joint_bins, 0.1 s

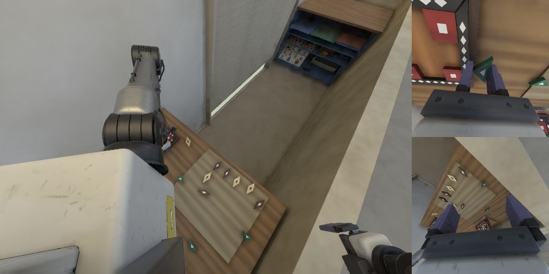R joints 84 29 -79 107 88 -99 78, 480 -80 1244, 0 0 -100, 0 -100 0, 94. L joints -10 85 -90 121 -17 -37 -44, -18 440 884, 0 0 -100, 54 -84 0, 30. Torso joints 538. Base. Camera 170 64 1668, 8 46 -88, 99 -16 0

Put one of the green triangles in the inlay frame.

128 128 128 128 128 128 128 255 124 129 128 121 116 135 144 0 128 128 128 128
